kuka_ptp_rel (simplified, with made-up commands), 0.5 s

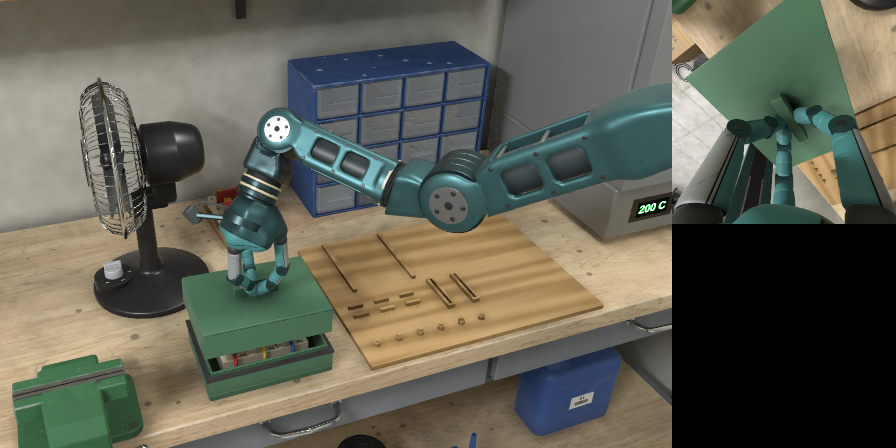R joints -8 49 54 38 -91 106, 626 145 149, 2 -2 -100, -6 -100 2, 6, tips 0 -6 151, 19 11 152, -5 3 150. Torso joints 824. Base. Camera 12 836 833, 48 -70 -53, -82 -57 2

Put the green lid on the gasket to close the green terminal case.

PTP_REL {A1 -0.38, A2 0.29, A3 -4.83, A4 -0.99, A5 3.20, A6 -2.16}
GRIP(22.0)
